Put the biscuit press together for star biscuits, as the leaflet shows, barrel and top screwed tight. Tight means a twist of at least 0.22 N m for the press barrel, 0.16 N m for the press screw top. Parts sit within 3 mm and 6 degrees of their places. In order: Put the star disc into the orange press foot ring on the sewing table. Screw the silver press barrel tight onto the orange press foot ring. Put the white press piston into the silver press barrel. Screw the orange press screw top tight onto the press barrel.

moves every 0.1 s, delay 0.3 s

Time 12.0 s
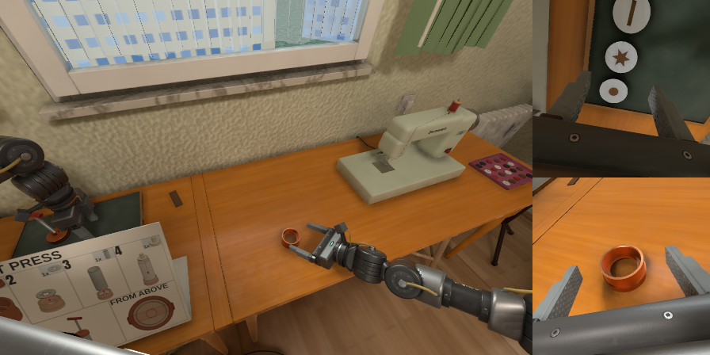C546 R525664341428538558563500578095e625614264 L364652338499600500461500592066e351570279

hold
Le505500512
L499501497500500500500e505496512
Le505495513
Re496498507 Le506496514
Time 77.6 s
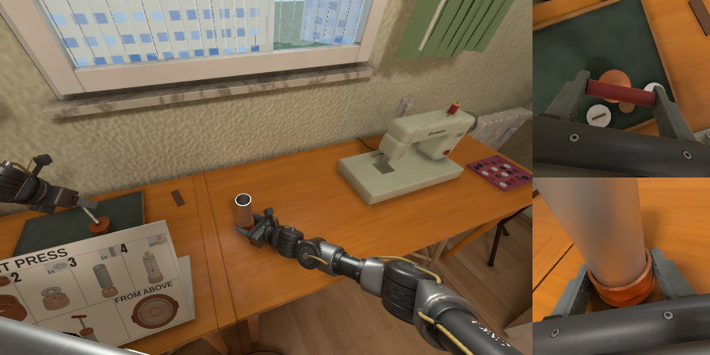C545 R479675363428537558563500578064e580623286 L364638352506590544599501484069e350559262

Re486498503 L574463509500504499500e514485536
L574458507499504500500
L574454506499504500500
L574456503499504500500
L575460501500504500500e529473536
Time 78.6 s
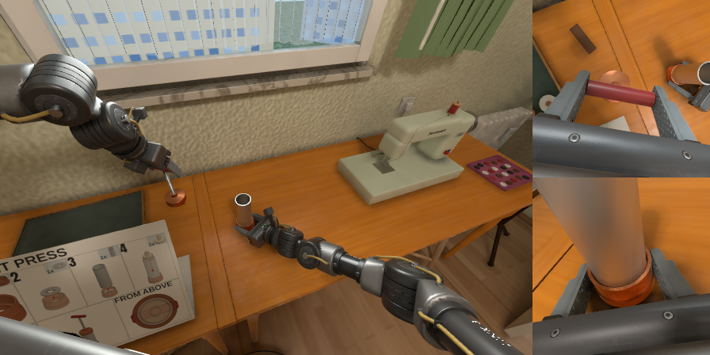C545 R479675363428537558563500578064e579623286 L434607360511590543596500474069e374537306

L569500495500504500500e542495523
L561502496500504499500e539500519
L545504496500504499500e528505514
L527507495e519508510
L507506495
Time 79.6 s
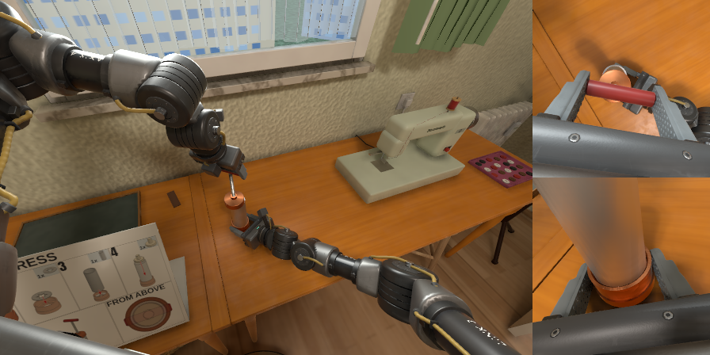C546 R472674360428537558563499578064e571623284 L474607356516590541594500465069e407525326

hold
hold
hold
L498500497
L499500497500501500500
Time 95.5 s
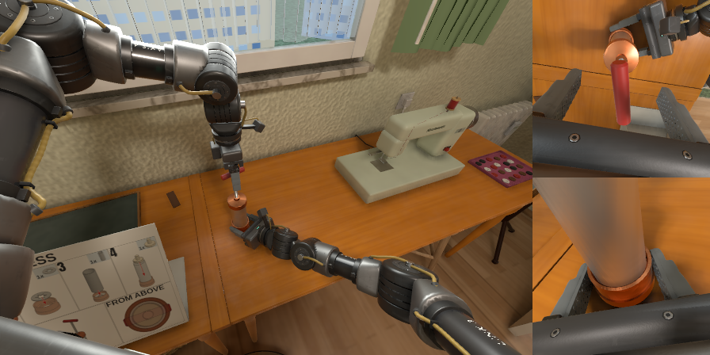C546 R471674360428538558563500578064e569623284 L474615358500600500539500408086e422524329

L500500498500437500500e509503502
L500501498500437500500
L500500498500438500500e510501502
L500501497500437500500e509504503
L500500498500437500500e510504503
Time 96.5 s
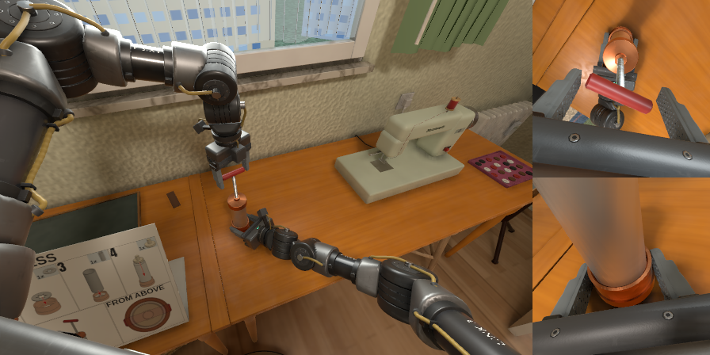C546 R471675360428537558563500578064e569623284 L474615358500600500557500582086e421525329

L500500497500442500500
L500500498500460500500
L500500498500483500460
L500501498500497500460
L501501498500500500460
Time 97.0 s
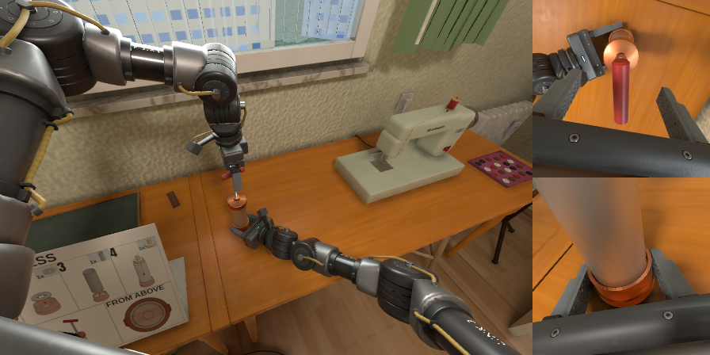C546 R471674360428537558563500578064e569623284 L474615358500600501456499590086e421524329

L501501497500500500460
L500500498500500500460
L500500498500500500460
L500500498500500500473
hold
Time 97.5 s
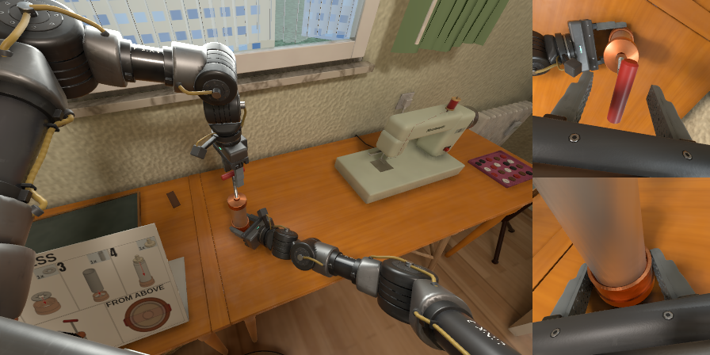C546 R471674360428537558563500578064e569623284 L474615358500600500443500582055e421525329

L501501498500504500500
L501501498500523500500e512498501
L500501498500544501500
L500501498500557501500
L500501498500559500500e514494499
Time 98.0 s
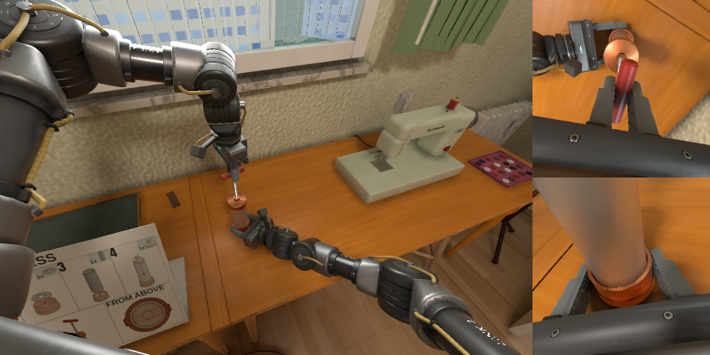C546 R471674360428537558563500578064e569623284 L474615358500600500444500583016e420525329

L500501498500560500500
L500501498500560500500
L500501498500560500500
L500501499500560500500e511501502
L500501498500559500500
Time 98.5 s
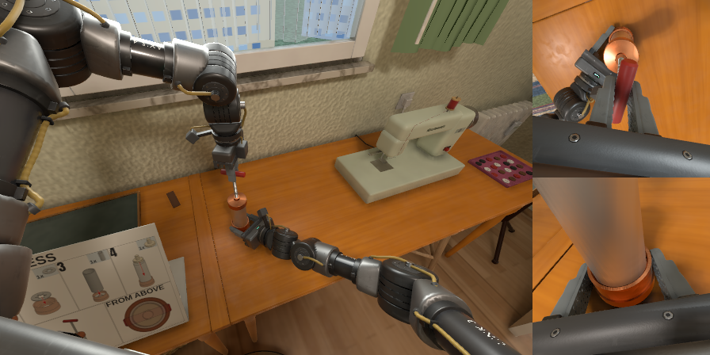C546 R471674360428537558563500578064e569623284 L474615358500600500528500596016e423520328

L501501498500559500500e509507504
L501501498500559500500
L500501499500559500500e507509505
L500501498500560500500
L500501498500560500500e507507504
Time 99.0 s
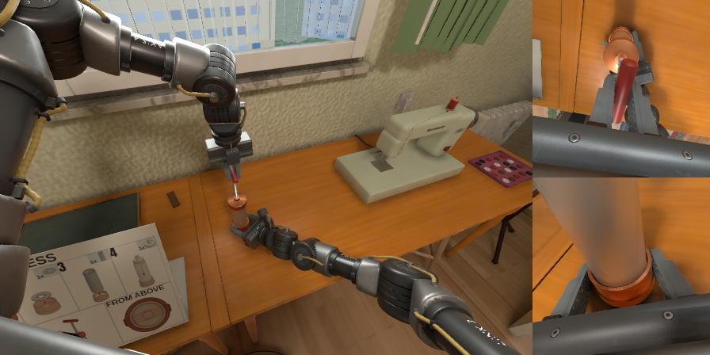C546 R471674360428537558563500578064e569623284 L474615358500600500597500526016e424517327

L501501498500560500500
L501501498500559500500e508506503
L501501498500560500500e507507504
L500501498500558500500
L500501499500549500500e507506503
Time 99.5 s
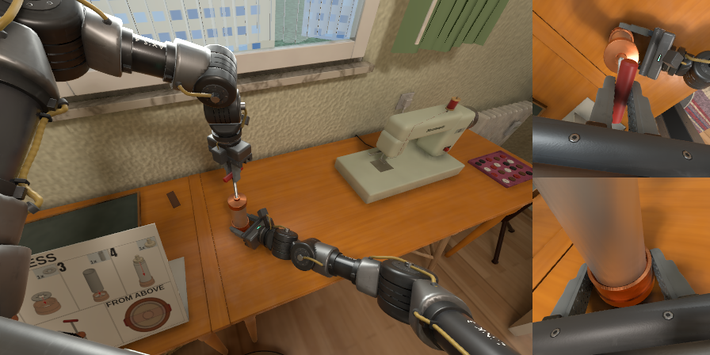C546 R471674360428537558563500578064e569623284 L474615358500600500573500432016e424518327

L500501498500540500500
L500501498500534500500e506508504
R500500498500500500500 L501501498500534500500
L501501498500533500500e507507504
L501501498500532500497
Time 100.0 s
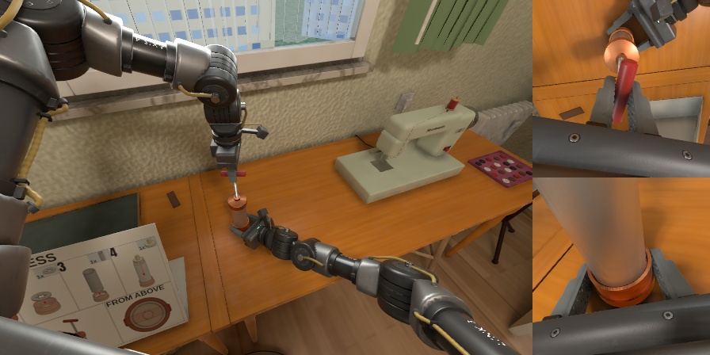C546 R471674360428537558563500578064e569623284 L474615358499600500493500400016e424517327

L500501498500521500500e506509504
R500500498
hold
L501501498500502500493
L501501498500502500504
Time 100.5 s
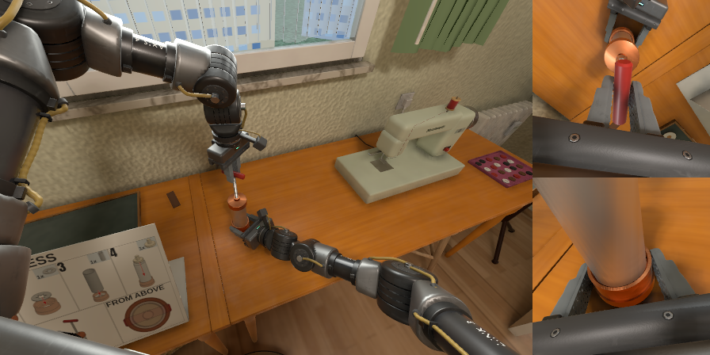C546 R471674360429537560564500577064e569624283 L474615359500600501446500416019e424518327

hold
hold
R500500498500498500531 L500501498500502500531
hold
hold
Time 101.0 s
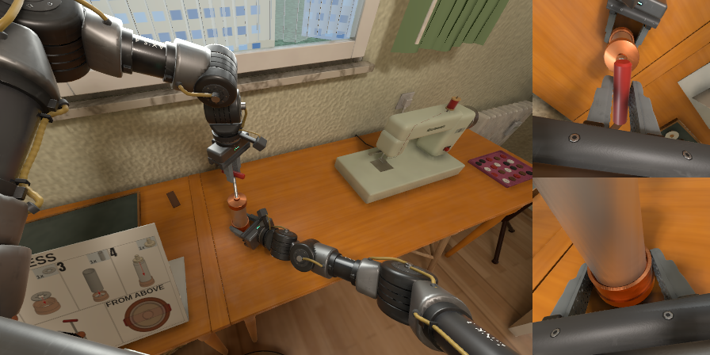C546 R471674360429537560564500576064e569624283 L474615359499600501446500416019e424518327

hold
hold
hold
R502500498 L500499498
R503500497 L500496498
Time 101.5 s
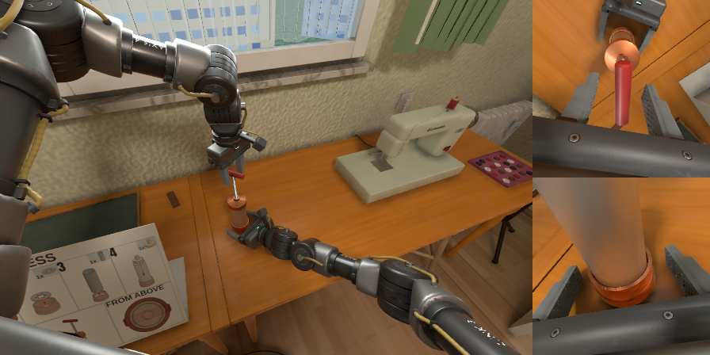C546 R471674360428537559563500578095e569623284 L474615358500600500444500417050e424518327

R508500493 L500488497
R514499487 L501478497
R522498480 L499472497
R527494475 L497474496
R531490474 L487482493
R530484475 L475491490
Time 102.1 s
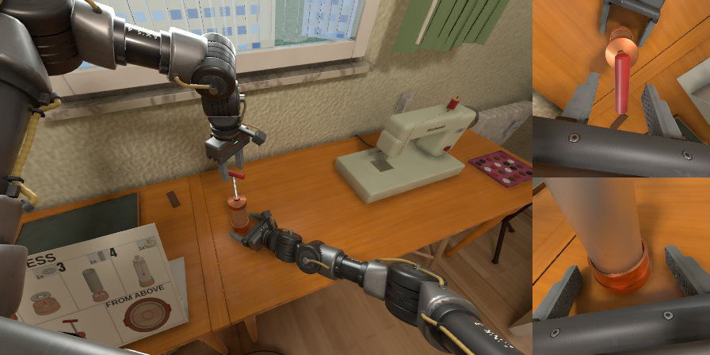C546 R475674357428538559563500578095e573624282 L474609358500600501444500417050e424515326

R525480478 L461497487
R517478483 L453500485
R510480489 L455501485
R505485494 L465501487
R502491498 L479500492
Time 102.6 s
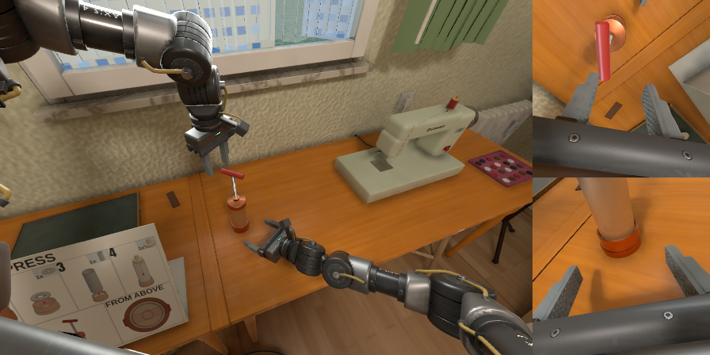C546 R489667346428538559563500577095e592623277 L463602355500600501444500417050e414510321

L491500496
hold
hold
hold
hold
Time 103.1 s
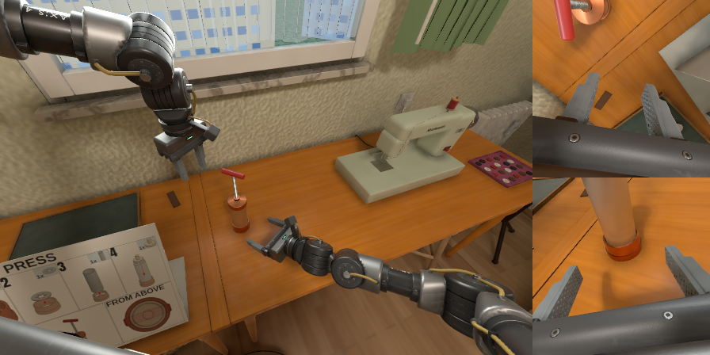C546 R491662344428537559563500578095e598621276 L450603351500600501444500417050e400511316

hold
hold
R499500498
hold
hold
hold
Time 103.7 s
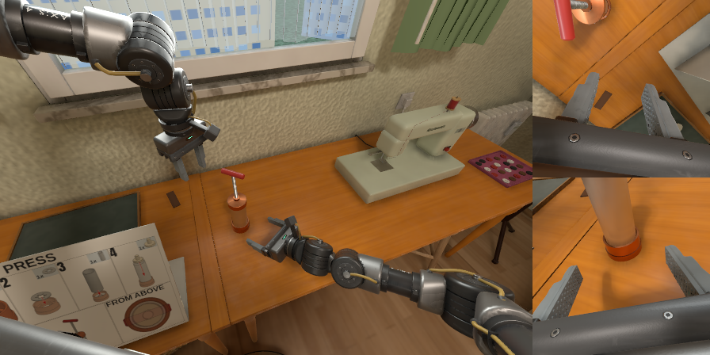C546 R491662344428537559563500578095e598621276 L450603351499600500444500417050e400510316

hold
hold
hold
hold
hold
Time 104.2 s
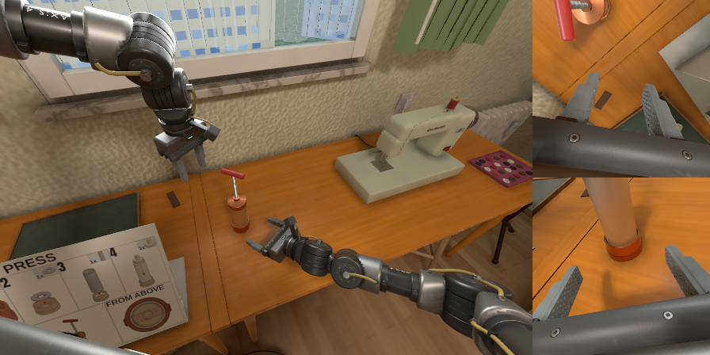C546 R491662344428537559563500578095e598621276 L450603351499600500444500417050e400510316

hold
hold
hold
hold
hold
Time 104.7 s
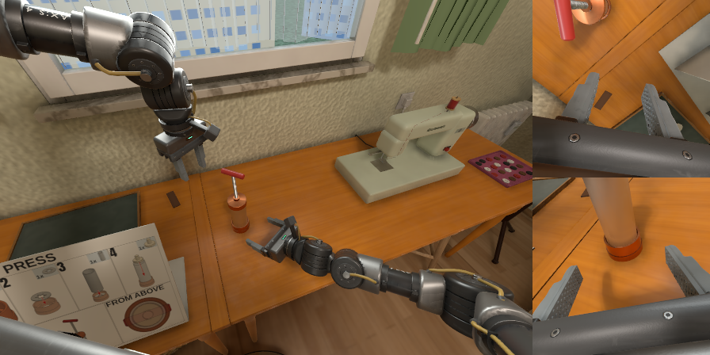C546 R491662344428537559563500578095e598621276 L450603351499600500444500417050e400510316

done
